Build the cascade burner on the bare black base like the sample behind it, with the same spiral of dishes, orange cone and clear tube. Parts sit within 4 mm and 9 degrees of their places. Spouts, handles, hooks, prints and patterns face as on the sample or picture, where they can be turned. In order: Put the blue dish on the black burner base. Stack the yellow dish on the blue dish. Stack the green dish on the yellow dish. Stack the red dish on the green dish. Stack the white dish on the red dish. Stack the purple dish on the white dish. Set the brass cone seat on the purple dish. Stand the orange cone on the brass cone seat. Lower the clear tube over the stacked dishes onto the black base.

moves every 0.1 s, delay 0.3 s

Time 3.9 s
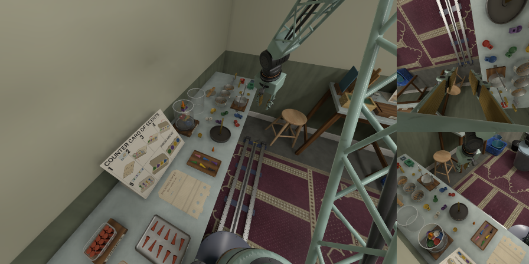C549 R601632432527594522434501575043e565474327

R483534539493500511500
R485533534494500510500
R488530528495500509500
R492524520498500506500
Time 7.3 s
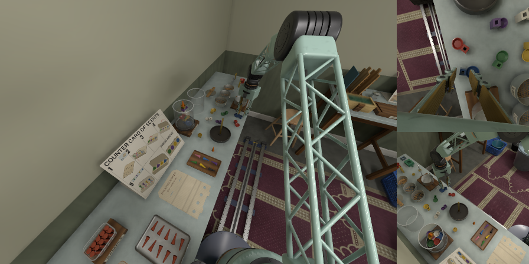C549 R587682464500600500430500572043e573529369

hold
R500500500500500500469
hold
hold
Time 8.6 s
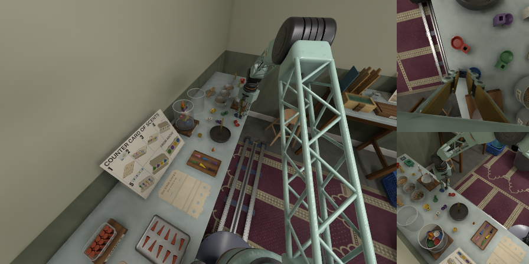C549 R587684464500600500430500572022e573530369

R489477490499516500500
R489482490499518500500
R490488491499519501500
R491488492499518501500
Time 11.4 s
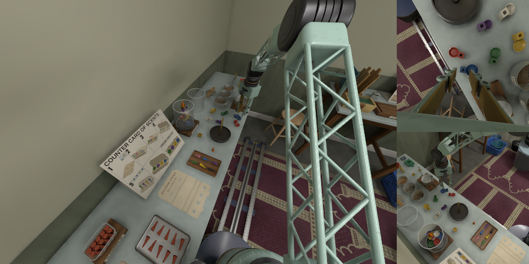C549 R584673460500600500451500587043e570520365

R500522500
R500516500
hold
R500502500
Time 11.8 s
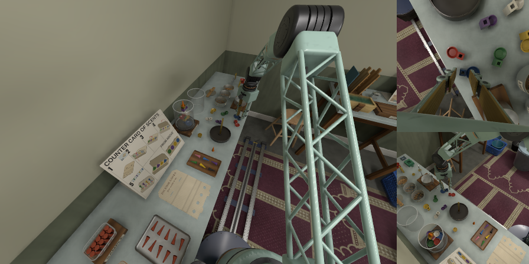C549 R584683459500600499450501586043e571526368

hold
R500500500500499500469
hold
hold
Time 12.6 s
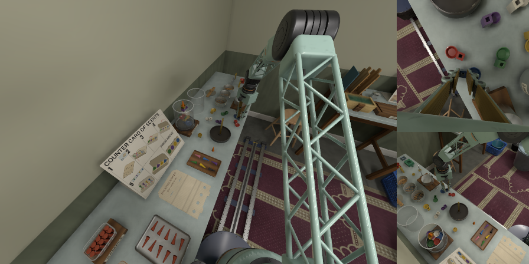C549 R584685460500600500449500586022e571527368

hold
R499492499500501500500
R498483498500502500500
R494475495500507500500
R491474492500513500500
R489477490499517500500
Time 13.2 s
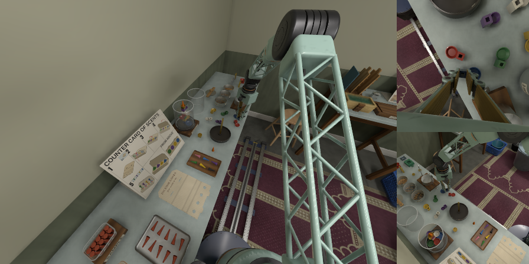C549 R583683459500600500450500587022e570524367

R490481490499519500500
R491486491499519500500
R492487491499519500500
R491486492499519501500
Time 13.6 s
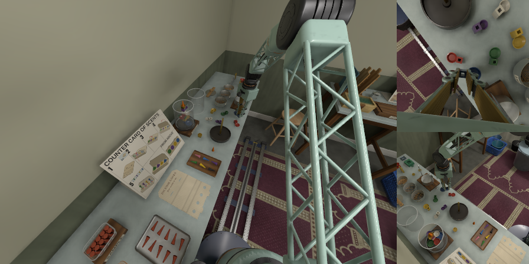C549 R580673456500600501468499595022e567515363

R490487492499519501500
R490487491499519500500
R490488490499518500500
R490488490500518500500
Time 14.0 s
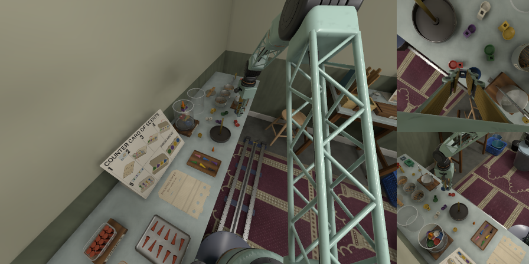C549 R576667452500600501496499600022e565509359

R490488491500519500500
R490489491499519501500
R490488491499519501500
R490489490499519501500
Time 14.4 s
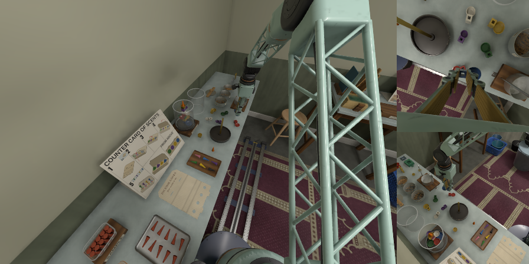C549 R572662448500600501524499597022e562503355

R489489490499519500500
R489488490499519500500
R489489490499518500500
R489490490500518500500
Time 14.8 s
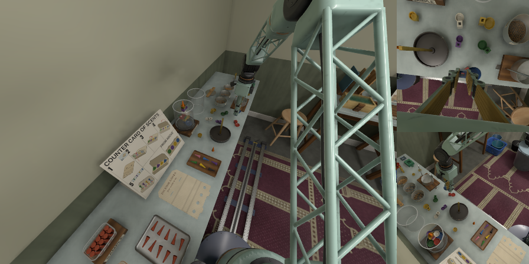C549 R567657444500600501551500586022e560498351

R489489490500519500500
R489489489499519501500
R489489490499519501500
R489489490499519500500
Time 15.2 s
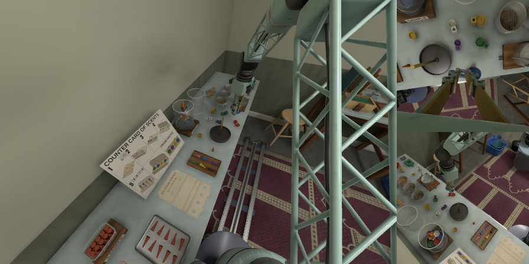C549 R563652440500600501573499569022e557493347

R489491489499518500500
R489491489499518500500
R489490489499519501500
R489490489499519501500
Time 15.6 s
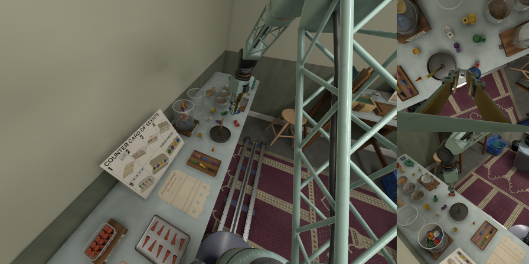C549 R558648435500600501589499545022e554488343

R489491490499519500500
R488491490499519500500
R487491489500519500500
R488492489500518500500
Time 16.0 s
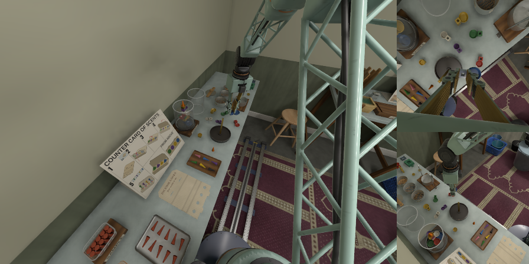C549 R553644431500600500598500519022e552484339

R488492488499518500500
R488492488499519501500
R486493488499519501500
R484494485499517500500
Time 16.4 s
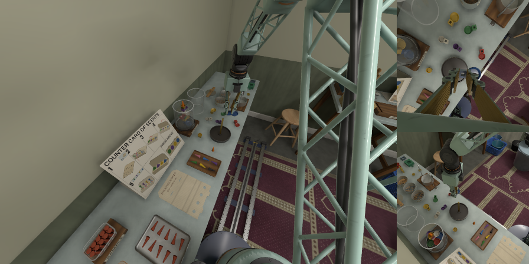C549 R548641426501600501600500491022e549479335

R482496484499514500500
R486502487500509500500
R491509491500505501500
R496508496
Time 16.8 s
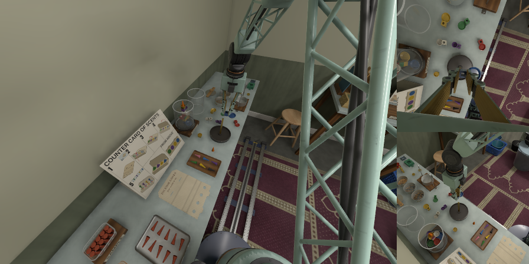C549 R542638420500600500593500464022e545475330

hold
hold
hold
R500504500500500499500
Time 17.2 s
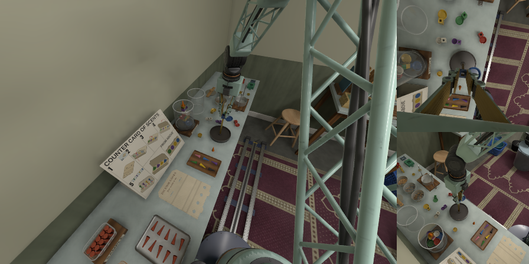C549 R538640417500600500591500458022e544475330

R501507501
R500508501501500499500
R500508500
R500511499
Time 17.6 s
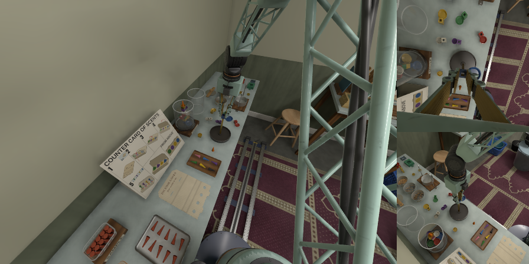C549 R538641417500600500591500458022e544476331

R500518500
R500528500
R500537500
R500543500
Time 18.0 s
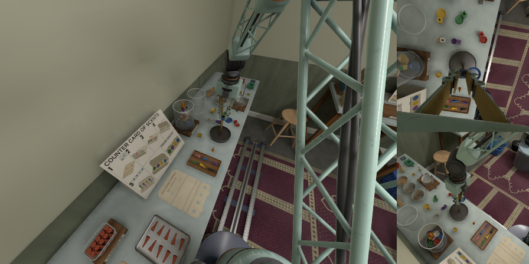C549 R538645417501600501591500458022e543478333

R500543500500500499500
R500542500
R500541500
R501534500
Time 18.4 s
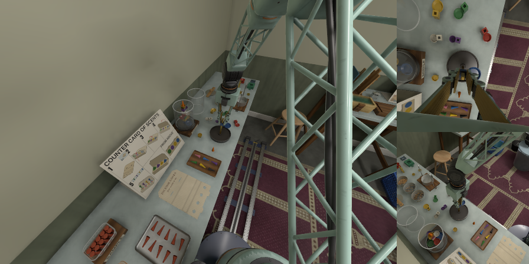C549 R538661417501600501591500458022e543487342

R501524500
R501515500
R500509500
R500505500
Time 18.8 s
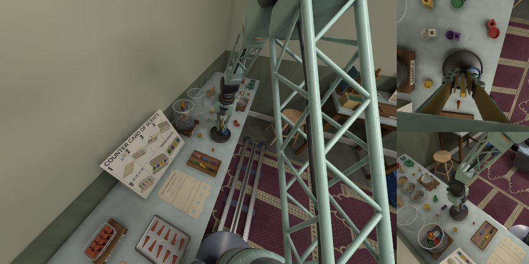C549 R539677417501600501591500458022e542496350

hold
hold
R501501500500500500521
hold
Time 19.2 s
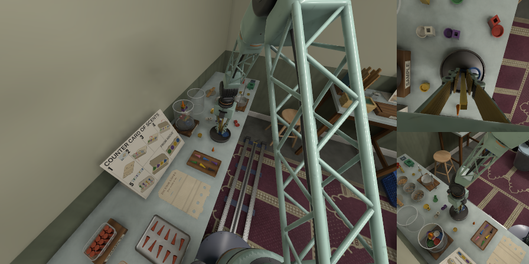C549 R538680417501600501591500458022e542498351

hold
hold
hold
hold
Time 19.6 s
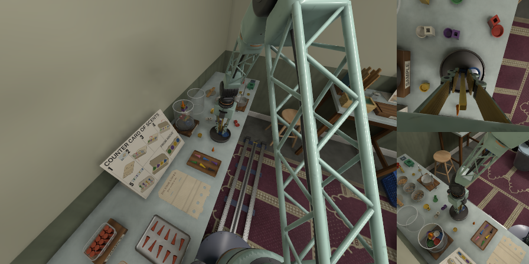C549 R539681417501600501591500458041e542498351

R501497503501501500500
R504491509502501500500
R507484518504499499500
R509480527508496498500
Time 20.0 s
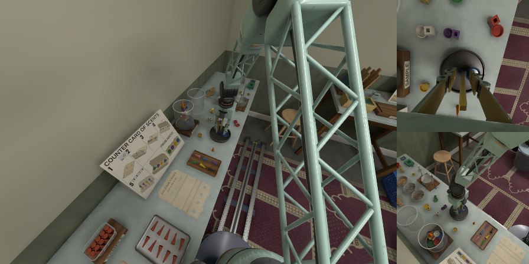C549 R539680418501600501591500458043e542498351

R507481529511493497500
R505487524512489495500
R501493520512486494500
R500495518512485495500
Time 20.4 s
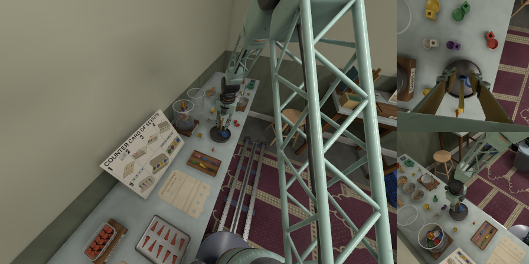C549 R542673427503599511593502463043e543494348

R500494517512485496500
R500494519512484497500
R498495519512484498500
R498495520512484500500
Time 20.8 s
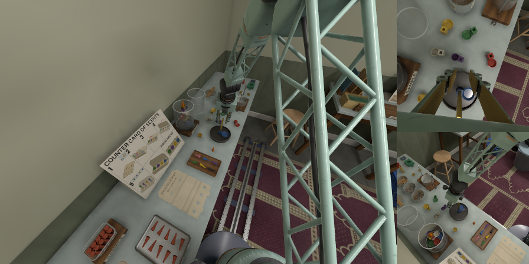C549 R543670436505596528599500483043e542491346

R498496519512484502500
R499496521511484503500
R499497521511484503500
R497497520510483505500
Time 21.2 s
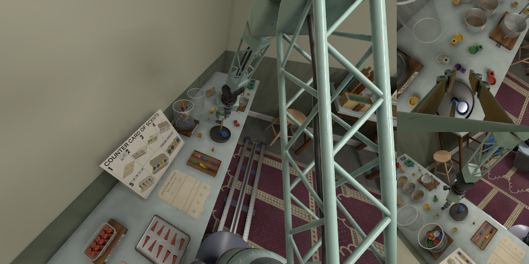C549 R542668444498590544600499507043e546491346

R497497521510483506500
R497498520510483507500
R497499520510484507500
R498498520509484507500
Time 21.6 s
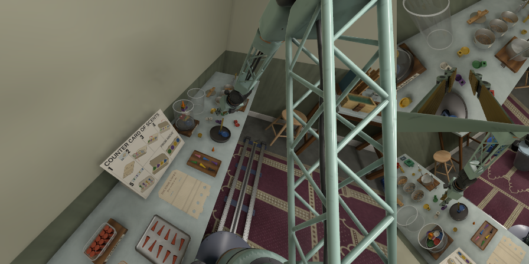C549 R540667453481582553595502530043e554495349

R497499520509483507500
R497500520509482508500
R497501519508482508500
R497501519508483507500
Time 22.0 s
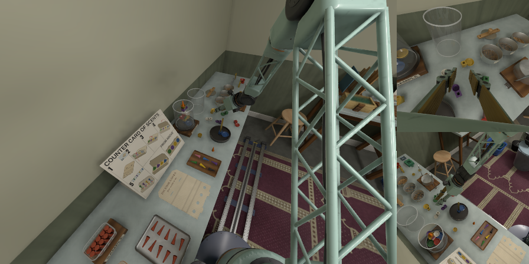C549 R539666461462573556585504552043e565502354

R496502518508483506500
R496503518508482506500
R496505518507483505500
R496507519507484504500
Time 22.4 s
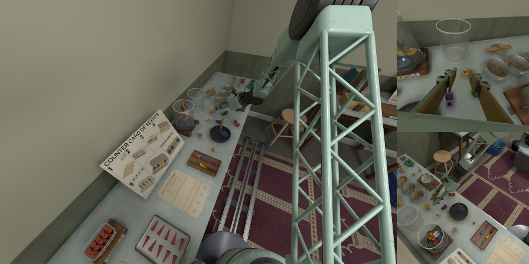C549 R537666469442564551569504573043e574514361

R494509516506488503500
R494513512504493502500
R494511507
R498505504501500501500
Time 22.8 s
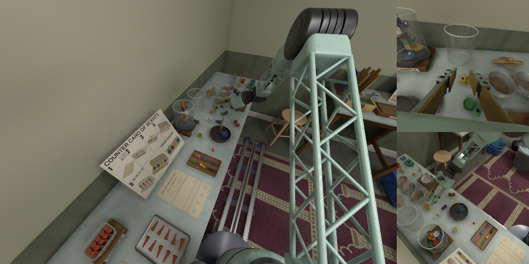C549 R535669476429558540550501587043e580529368

hold
R500500500
hold
hold
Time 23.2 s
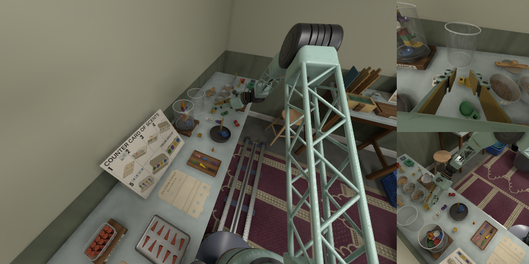C549 R534672478427556539547500588043e580534370

R498507501
R495514502
R492523504
R491524505501499500500
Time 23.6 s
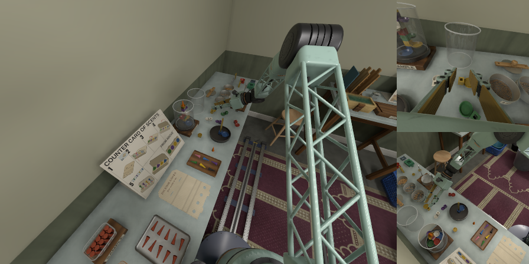C549 R533673478427556539548500588043e580535371

R492522504
R495515503
R498507501500501500500
hold
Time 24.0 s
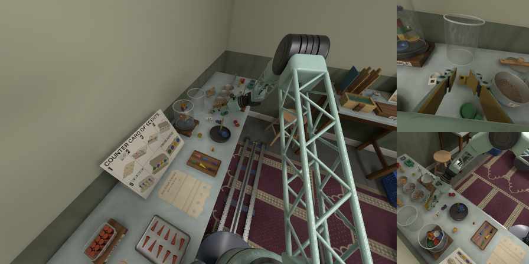C549 R530682479426556538546500589043e578543374

hold
R500499500500500500469
R500500500
hold
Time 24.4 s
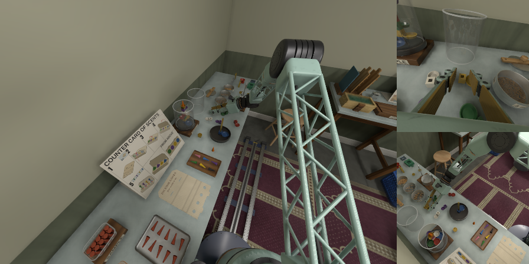C549 R529684480427556539547500588043e578544375

hold
hold
hold
hold
